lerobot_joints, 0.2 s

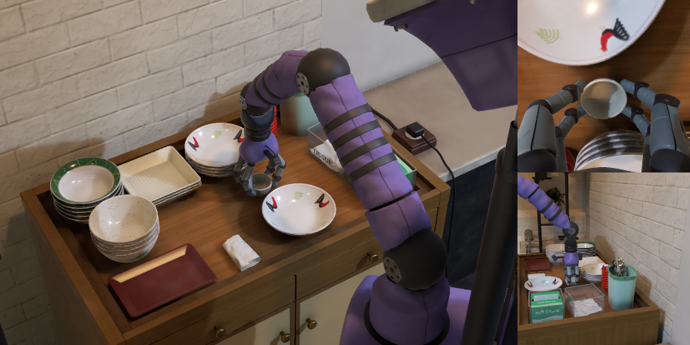R joints 43 46 -3 90 3 44 -92, 449 -386 694, 0 0 -100, 71 71 0, 43, tips 19 -29 146, 18 29 146, -18 29 146, -18 -29 146. Torso joints 374. Camera 52 1100 2065, 19 -73 -66, -97 -24 -2
{"j1.pos": 43.1, "j2.pos": 45.6, "j3.pos": -2.5, "j4.pos": 90.4, "j5.pos": 2.7, "j6.pos": 43.9, "j7.pos": -91.8, "grip.pos": 34, "thumb_x.pos": 18.8, "thumb_y.pos": -29.2, "thumb_z.pos": 146.5, "index_x.pos": 18.4, "index_y.pos": 29.4, "index_z.pos": 146.2, "middle_x.pos": -18.4, "middle_y.pos": 29.1, "middle_z.pos": 146.3, "ring_x.pos": -18.4, "ring_y.pos": -29.0, "ring_z.pos": 146.2, "t1.pos": 374.4}

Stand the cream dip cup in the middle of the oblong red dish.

{"j1.pos": 43.1, "j2.pos": 45.0, "j3.pos": -2.6, "j4.pos": 90.4, "j5.pos": 2.7, "j6.pos": 44.5, "j7.pos": -91.8, "grip.pos": 31, "thumb_x.pos": 18.8, "thumb_y.pos": -27.6, "thumb_z.pos": 145.5, "index_x.pos": 18.4, "index_y.pos": 27.2, "index_z.pos": 145.7, "middle_x.pos": -18.4, "middle_y.pos": 26.6, "middle_z.pos": 145.6, "ring_x.pos": -18.4, "ring_y.pos": -26.8, "ring_z.pos": 145.7, "t1.pos": 374.5}
